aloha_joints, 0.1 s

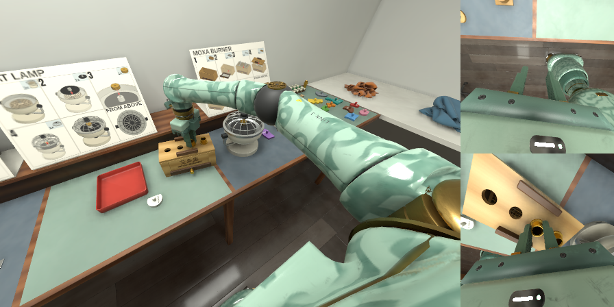R joints 99 17 -94 53 123 -103 34, 643 -155 110, 2 -1 -100, 57 -82 2, 22. L joints 1 118 19 122 147 -100 56, 383 365 260, 0 2 -100, -20 -98 -2, 38. Torso joints 268. Base. Head -32 45. Camera 163 -42 506, 61 -37 -70, -52 -85 0
[0.010, 2.055, 0.336, 2.123, 2.570, -1.738, 0.977, 0.34, 1.731, 0.288, -1.639, 0.932, 2.141, -1.798, 0.602, 0.20, 0.268, 0.000, 0.000, 0.000, -0.551, 0.780]

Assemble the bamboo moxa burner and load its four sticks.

[0.003, 2.060, 0.341, 2.118, 2.571, -1.736, 0.973, 0.34, 1.715, 0.280, -1.638, 0.910, 2.136, -1.788, 0.583, 0.00, 0.268, 0.000, 0.000, 0.000, -0.549, 0.780]
